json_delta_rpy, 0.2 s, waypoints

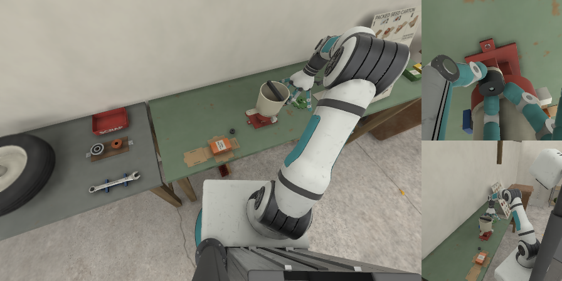R 593 -191 966, -14 25 -96, -63 72 29, 26, tips 0 -22 147, 111 -36 131, 12 17 147, -12 16 148, -111 -36 131. Base. Camera 8 187 1581, 48 1 -88, 2 -100 0

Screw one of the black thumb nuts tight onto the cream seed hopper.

{"arm": {"position": {"x": 0.1, "y": 0.4, "z": -0.8}, "rotation": {"roll": -0.3, "pitch": 0.8, "yaw": -4.3}, "grip": 0.05, "thumb": {"thumb_x": 0.0, "thumb_y": 30.4, "thumb_z": -20.0}, "index": {"index_x": -3.6, "index_y": 1.6, "index_z": 3.6}, "middle": {"middle_x": -15.7, "middle_y": -20.7, "middle_z": -17.1}, "ring": {"ring_x": 15.6, "ring_y": -20.5, "ring_z": -18.2}, "little": {"little_x": 4.1, "little_y": 1.5, "little_z": 3.6}}, "base": {"forward": -0.2, "left": 0.0, "turn_left": 0.0}}
